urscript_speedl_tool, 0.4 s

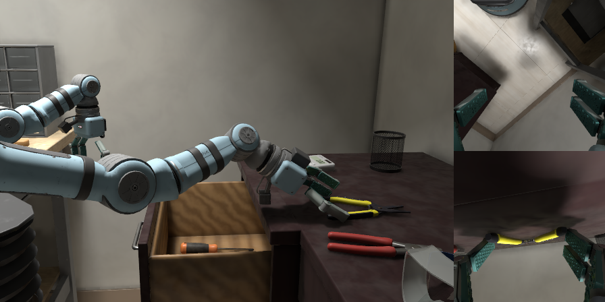R 222 298 746, 85 53 3, 4 -11 99, 104. L -386 336 1101, 0 100 0, -77 0 64, 120. Camera 554, 0 25 97, 100 -1 0

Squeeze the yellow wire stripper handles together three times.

speedl(in_tool([0.001, 0.001, 0.013, 0.03, 0.00, -0.04]), a=5) # right
rq_move(45) # right
speedl(in_tool([0.000, 0.000, 0.000, 0.00, 0.00, 0.00]), a=5) # left
rq_move(0) # left
